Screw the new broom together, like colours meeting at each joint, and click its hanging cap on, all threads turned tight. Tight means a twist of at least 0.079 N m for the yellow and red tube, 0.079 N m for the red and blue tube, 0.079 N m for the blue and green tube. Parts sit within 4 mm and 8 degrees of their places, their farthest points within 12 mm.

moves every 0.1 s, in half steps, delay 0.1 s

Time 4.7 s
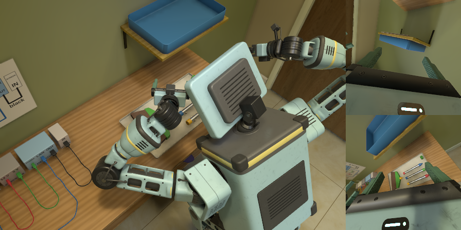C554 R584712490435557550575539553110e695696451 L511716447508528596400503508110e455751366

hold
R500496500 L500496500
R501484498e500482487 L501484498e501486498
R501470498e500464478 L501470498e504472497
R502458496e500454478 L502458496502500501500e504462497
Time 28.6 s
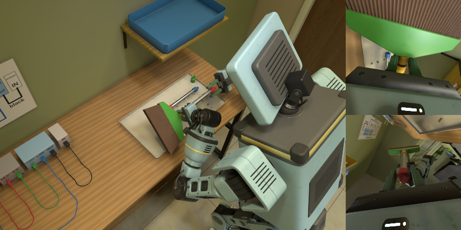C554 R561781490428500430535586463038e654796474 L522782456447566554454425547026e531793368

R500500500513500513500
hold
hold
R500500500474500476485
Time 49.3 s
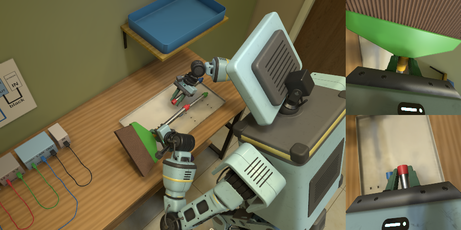C554 R522803490447577465430484570025e628759505 L493782428445563555455422544026e519787330

R572454487521492535500e618506532
R576452482524492541500e625506522
R580446480529492548500e632504513
R564448474537494552500
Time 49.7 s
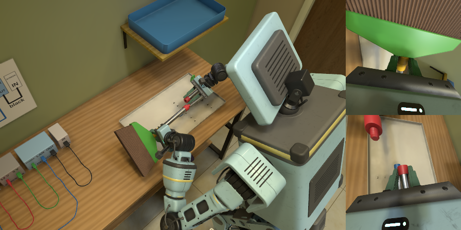C554 R538793487427563475437451560025e655760511 L493782428445563555455422544026e519787330

R543454468542496550500
R523460462545498549500e564560458
R513464464546502547500e548580439
R502470465542504541500e526582435
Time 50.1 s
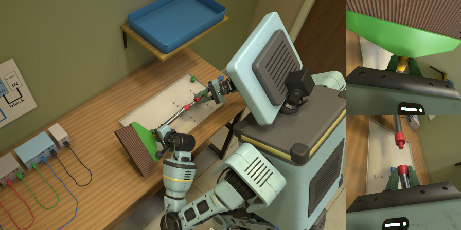C554 R545784480408539490461416538025e670771503 L493782428445563555455422544026e519787330

R490476466535506533500e505570440
R484486474522506522500
R484492483513504511500
R489498490
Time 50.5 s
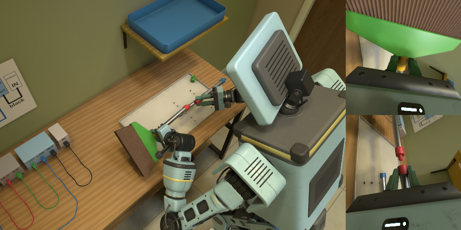C554 R543781474403523499477405522025e670782494 L493782428445563555455422544026e519787331

R494502495502500501500
hold
hold
hold
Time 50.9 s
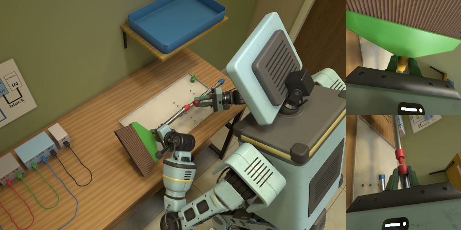C554 R542781474403522499478405522025e669783493 L493782428445563555455422544026e519787331

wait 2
R496502500499500502500
R488506501499502502500
R480508499496504503500
R478508496
R479506492
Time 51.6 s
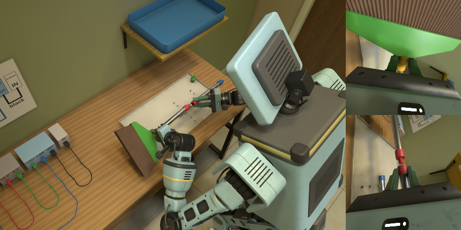C554 R539782473402521500480405524025e666786490 L493782428445563555455422544026e519787331

R484502487498500499500
R488500487494500495500
R490500488486500488500
R492498489471498474500
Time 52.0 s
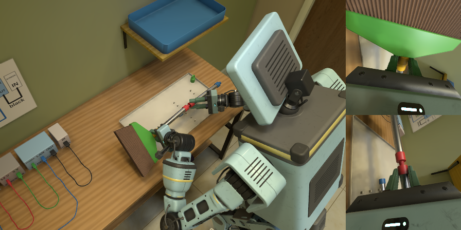C554 R536783472403524501477406527025e662786489 L492782427444563554456422544026e519786330

R495498488459496462500e455454554
R496498489454494454500
R498500490454496457500
R502498492468496470500
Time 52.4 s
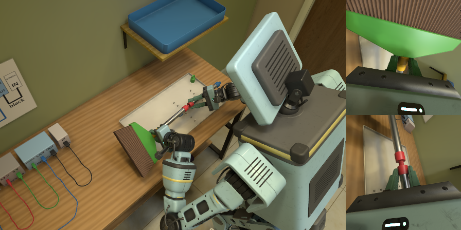C554 R536783472413549491454427551025e653777499 L492782427444563554455422544026e519786330

R506498496483496485500
R507498504
R507500508498500499500
hold
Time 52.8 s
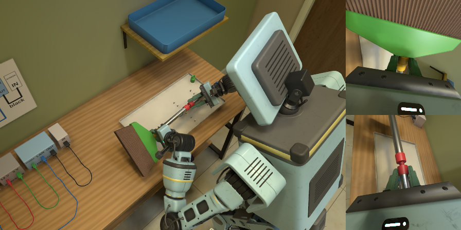C554 R537783472419556483446439558025e652775501 L493782428445563555455422544026e519787331

hold
hold
R504498502
R506498505
